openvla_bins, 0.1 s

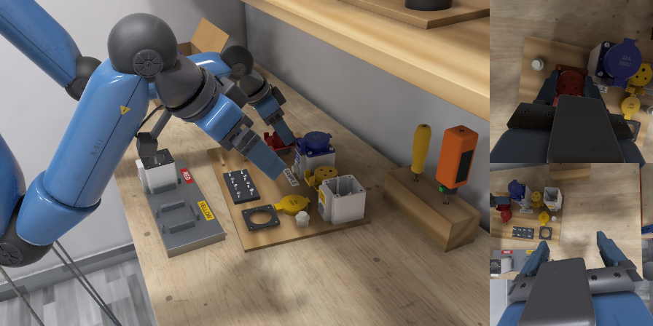R 14 -16 634, 56 49 67, 50 44 -75, 94. L 97 -73 1086, 51 65 56, 27 50 -82, 51. Base. Camera 614, -7 -84 -54

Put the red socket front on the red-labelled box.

128 128 128 128 128 128 255 109 128 121 128 127 127 123 128 128 128
